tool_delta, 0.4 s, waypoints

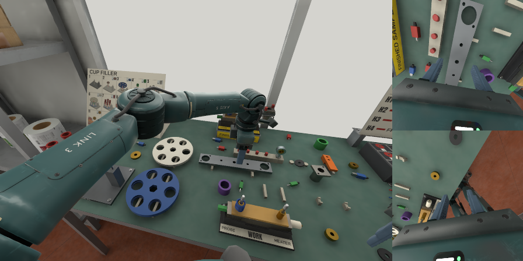R 372 364 92, -17 98 -7, 46 2 -89, 44. L 159 408 405, 0 100 0, -18 0 -98, 67. Base. Camera 483, 0 60 80, 100 0 0

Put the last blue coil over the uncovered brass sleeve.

R569544494492509446500 L500500500 B500500500
